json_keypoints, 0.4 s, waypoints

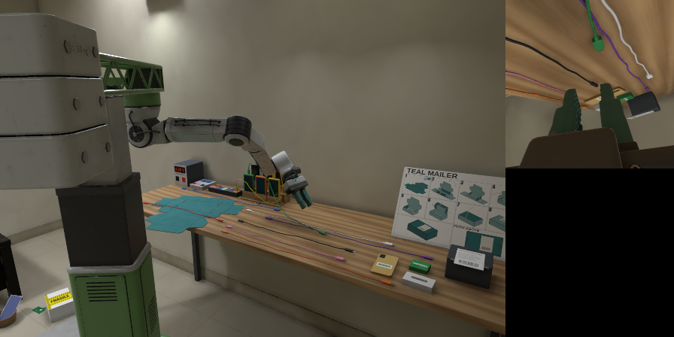R 377 -642 118, -51 -41 -75, 53 -84 10, 23. Base. Camera -970 -422 626, 97 0 -25, 0 -100 -3
{"arm": {"points": [438.9, -592.0, 208.7, 366.2, -623.6, 116.1, 388.8, -659.7, 120.6]}, "base": [0.0, 0.0, 0.000]}

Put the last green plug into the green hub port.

{"arm": {"points": [422.7, -630.1, 125.0, 338.9, -672.4, 47.3, 366.1, -705.4, 47.6]}}
